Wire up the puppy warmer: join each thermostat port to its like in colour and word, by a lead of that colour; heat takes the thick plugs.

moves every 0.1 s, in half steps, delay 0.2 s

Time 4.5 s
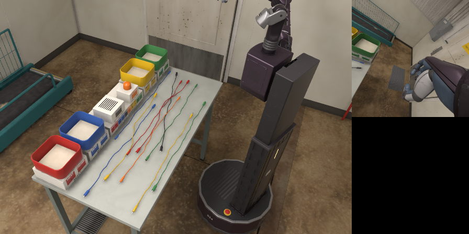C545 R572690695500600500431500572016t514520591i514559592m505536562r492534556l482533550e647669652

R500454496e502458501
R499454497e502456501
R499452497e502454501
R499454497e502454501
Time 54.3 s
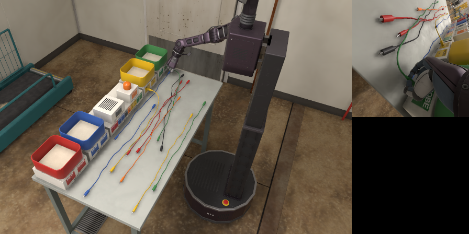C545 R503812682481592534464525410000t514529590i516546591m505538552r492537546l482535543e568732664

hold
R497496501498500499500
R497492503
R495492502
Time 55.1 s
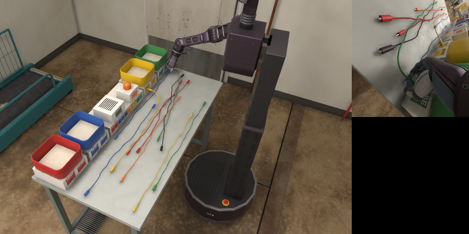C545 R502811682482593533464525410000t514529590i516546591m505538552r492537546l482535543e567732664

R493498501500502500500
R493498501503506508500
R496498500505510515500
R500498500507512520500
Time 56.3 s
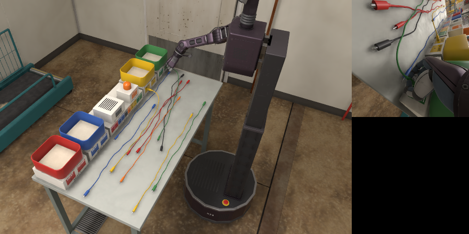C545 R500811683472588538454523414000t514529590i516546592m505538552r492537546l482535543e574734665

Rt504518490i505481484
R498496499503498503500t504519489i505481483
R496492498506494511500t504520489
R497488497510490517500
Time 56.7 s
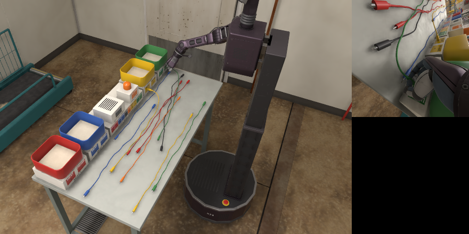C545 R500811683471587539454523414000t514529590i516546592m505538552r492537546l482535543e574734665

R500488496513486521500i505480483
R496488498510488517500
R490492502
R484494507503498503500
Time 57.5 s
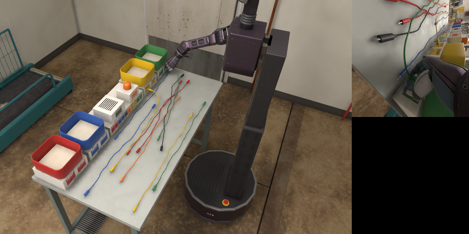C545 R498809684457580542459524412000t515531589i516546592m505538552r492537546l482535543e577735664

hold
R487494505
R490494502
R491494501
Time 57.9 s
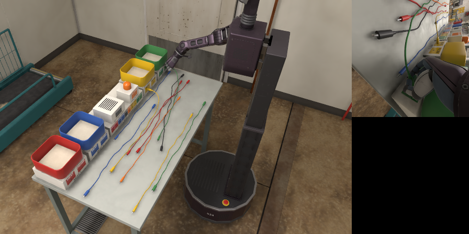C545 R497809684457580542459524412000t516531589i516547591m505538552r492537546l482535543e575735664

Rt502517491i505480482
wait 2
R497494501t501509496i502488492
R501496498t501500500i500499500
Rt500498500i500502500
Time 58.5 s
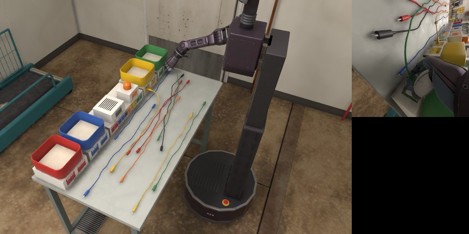C545 R497809684457580542459524412000t516531589i516546591m505538552r492537546l482535543e576735664

R501498498499500497500t500496501i500504500
R504498495494504489500
R510500491489506478500t500498500i500501500
R513498490485508472500t500501499i499503499m500499502r500499501l500500501e473480508
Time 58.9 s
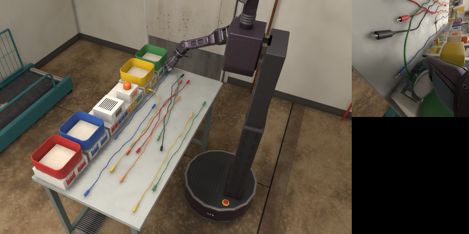C545 R497809684457580542459524412005t516527590i516550592m505538552r492537546l482535543e576735665

R513498490485508472500t499500500i499503500m500499505r500499503l500499503
R509498493491506481500i499502500m500499507r500498506l501497504
Rt499499501m500499506r500499504l500499503
R502498496m500500505
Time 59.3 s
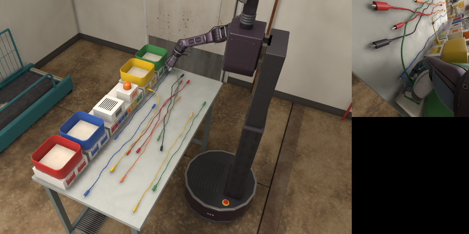C545 R499809683474589536458523412006t516527590i515553592m505537556r492536549l482534545e571732666

Rr500500502l500500501
Rl500500501
Rl500500501
Rt499496500i499504500r500499502l501499503
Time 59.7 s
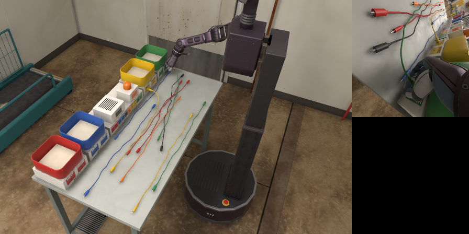C545 R500809682476590536458523412007t515526591i515553592m505536562r492535553l482533547e571732666

R503492497r500499502
R507484494l500500501
R519474486
R531466476
R550460458l501500501
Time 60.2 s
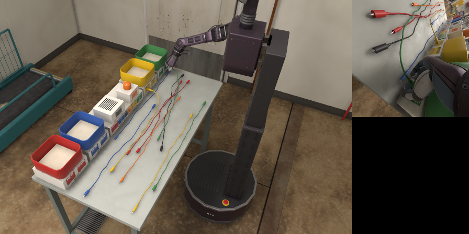C545 R501807682476590536458524412013t514522591i514557592m505536562r492534555l482533550e574730668

R563460442
R578466426500498500500
R586472419
R588476413
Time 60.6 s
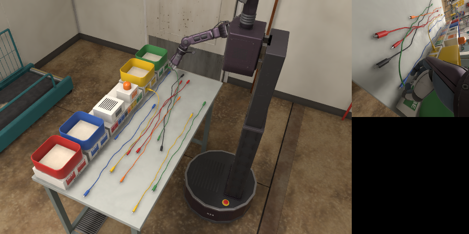C545 R511800673476590536458524412013t514522591i514557592m505536562r492534555l483533550e590724674

R589480411
R582486417
R574490427
R555494445
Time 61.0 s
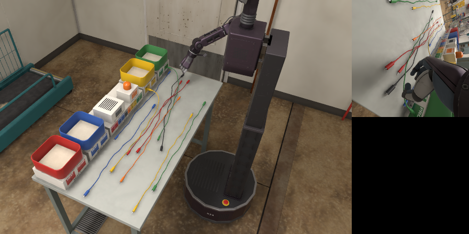C545 R528796657475590536459524412013t514522591i514557592m505536562r492534555l483533550e603717677

R534496464
R517500481
hold
R499500497
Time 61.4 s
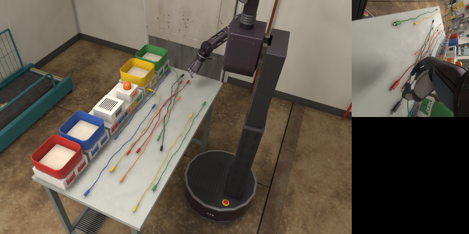C545 R538795648475590536459524412013t514522591i514557592m505536562r492534555l483533550e608716677

hold
hold
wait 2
B501507501
B502519501
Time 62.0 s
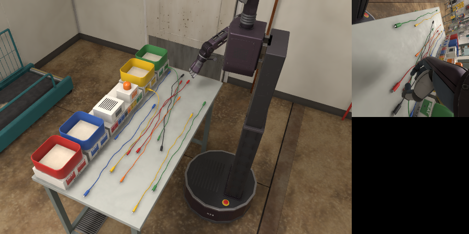C545 R538795647475590536459524412013t514522591i514557592m505536562r492534555l483533550e608716677

B504533500
B505544500
B506554501
B506561501
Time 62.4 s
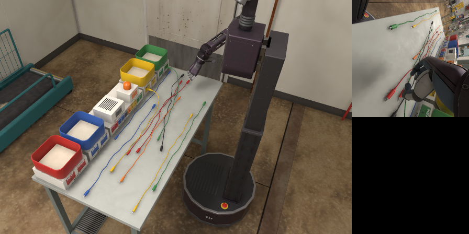C545 R533795637475590536459523412013t514522591i514557592m505536562r492534555l483533550e603716666

B507564500
B507563500
B507560501
B506553501
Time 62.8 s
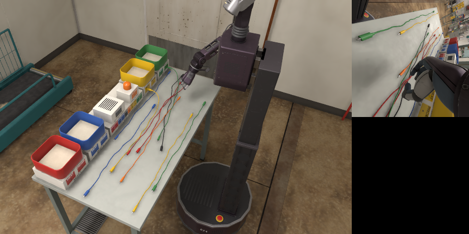C545 R520795609475590536459524412013t514522591i514557592m505536562r492534555l483533550e591716642

B504544500
B503531500
B502518500
hold
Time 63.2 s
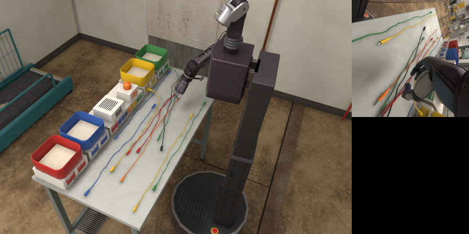C545 R513795594476590536459524412013t514522591i514557592m505536562r492534555l483533550e583715625

hold
hold
hold
hold
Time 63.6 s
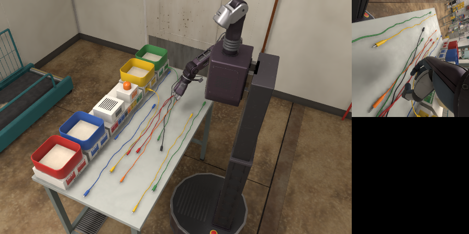C545 R513795594475590535459523412013t514522591i514557592m505536562r492534555l483533550e582715623

R499500491500506500500
R505502493499514502500
R512504488498528506500
R515506480499538508500
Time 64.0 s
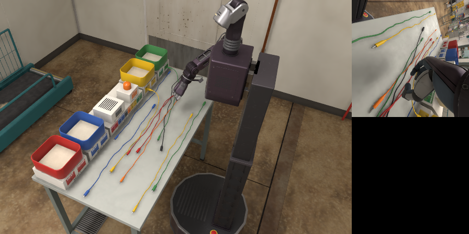C545 R513795593476590536455523414013t514522591i514557592m505536562r492534555l483533550e583716623

R519506471498546510500
R519506469498552510500
R520506472500556511500
R520506473502556512500
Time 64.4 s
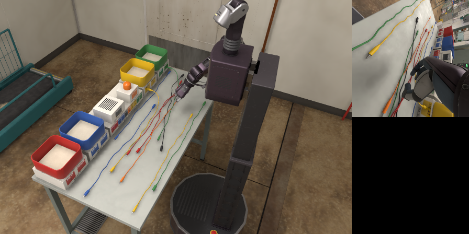C545 R516796588483590541431518430013t514522591i514557592m505536562r492534555l483533550e591723617

R520504472502556512500
R520502472504556510500
R520500472504556510500
R520502472506556511500
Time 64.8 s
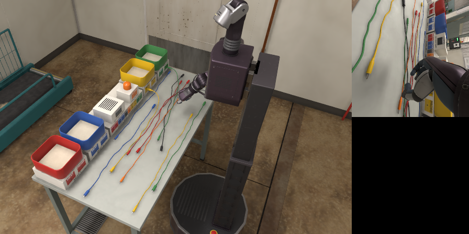C545 R521797584493588546409513461013t514522591i514557592m505536562r492534555l483533550e602735601

R522508472507554509500
R522518472508554508500
R520530472508556508500
R519540471510554508500
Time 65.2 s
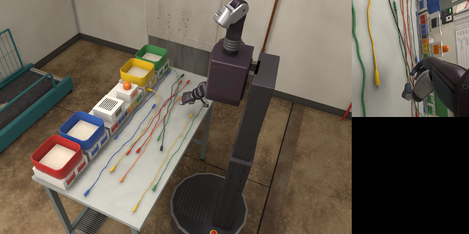C545 R526798579505587550400507498013t514522591i514557592m505536562r492534555l483533550e609744578

R518542473510550506500
R516540476508544506500
R511530483506534502500
R506520490504522502500
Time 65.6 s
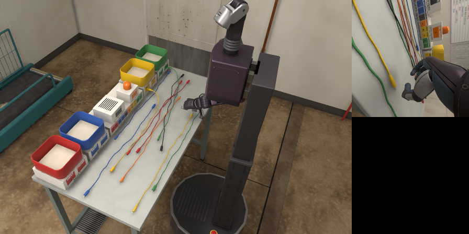C545 R531807573520584550407501536013t514522591i514557592m505536562r492534555l483533550e609750554

R502510494502512501500
hold
hold
hold
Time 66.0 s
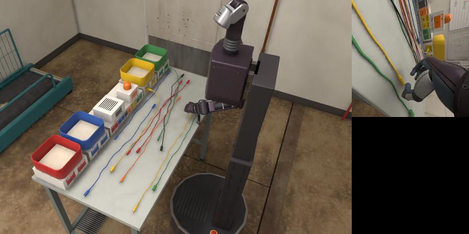C545 R532809572523584549410500543013t514522591i514557592m505536562r492534555l483533550e607750549

hold
hold
R496500500
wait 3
R498516499500498500500t501505500i501495500e495504522
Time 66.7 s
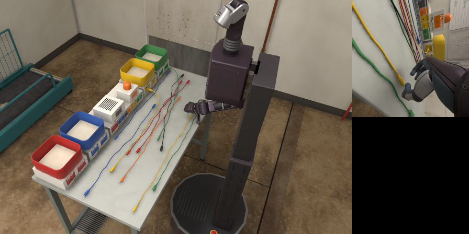C545 R532809572523584549410500543013t514522591i514557592m505536562r492534555l483533550e607751549

R498532499500496500500e491508537
R499538502i501495500e487508531
R499534502t500502500i500495500
R498522499i500495500
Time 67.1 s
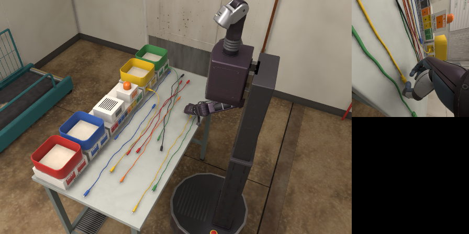C545 R532814573523584550409500541006t515526591i515553592m505536562r492534555l483533550e605752554

R497512497t500501500i501495500
Rt500502500i501495500
Rt500503500
R501506498t501501499i500498499l500500499
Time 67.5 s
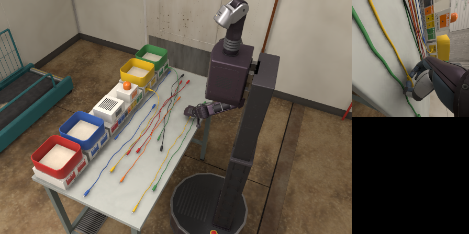C545 R531816573522584550409499541002t514527591i516547591m505536562r492534555l483533550e604752554

R501508498501500498500t501506497i501495497m500500498r500500498l500500498
Rt502510494i502491494m500500497
Rt502511495i502490495r500500497l500500498
Rm500500497l500500498
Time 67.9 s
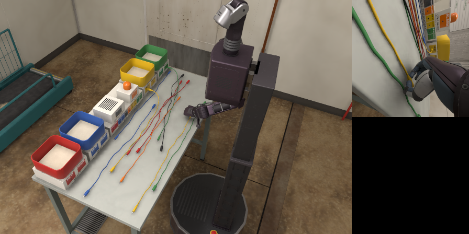C545 R531816573522584550409499541001t514528590i517547590m505537560r492534554l482533549e604752554

R502506496r500500498
Rm500500497r500500498l501500498
R501500498t503516491i503485491r500500498
R500494496t504519489i504483489m500500497r500500498l500500498
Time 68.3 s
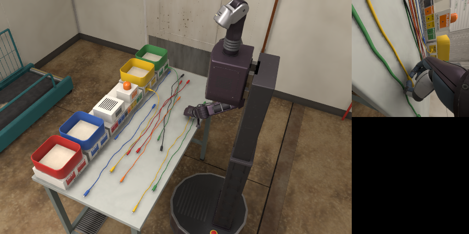C545 R531816573522584550409499541001t514528590i516547591m505537556r492534551l483533546e604752554

R494480493499498497500t503520488i504482488r500500498l500500498
R487462490499494497500t502517491i503485491m500500498r499501498
R474452494497484497500t501512494i502490494m500501498l500501498
R461450499495472496500t502510495i502491495r500501499
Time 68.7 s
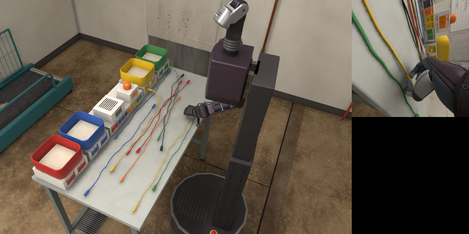C545 R531813572522584550408501540001t514528591i516547592m505537554r492534549l482533544e605752554

R448454506492460492500r500501499
R437460511491450490500r500501499l500501500
R431464515492444488500e458504602
R430466517493442486500t502510495i498490493r500501499l500501500e446500610
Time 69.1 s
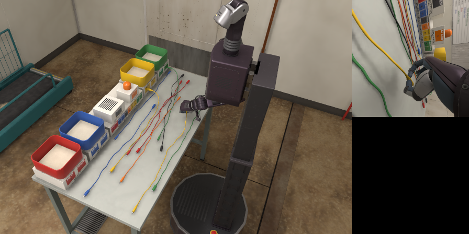C545 R520803573512585551401507511000t514529590i520546592m505538553r492535547l482534543e602752564

R431470519493442484500t503512494i499488492e437492610
R432474524495442485500t503514492i499486490
R433482531497442486500t504516490i502484488
R436488541500442485500t503518488i504483487
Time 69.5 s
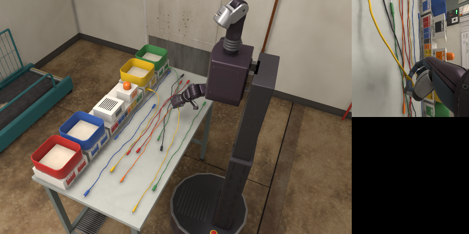C545 R508798576502586550404516477001t515529591i516546592m505538553r492536547l482535543e591751584

R440494551502442486500t503520487i504482486
R444498561503444486500t502519488
R451502577505446489500
R459504594506450490500
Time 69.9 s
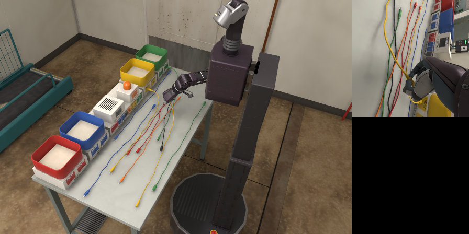C545 R496796586491586550423526442000t516529590i516546592m505538552r492536547l482535543e577743603

R471506611507456494500
R484510623506462496500
R495518628506470500500
R501526628506476500500
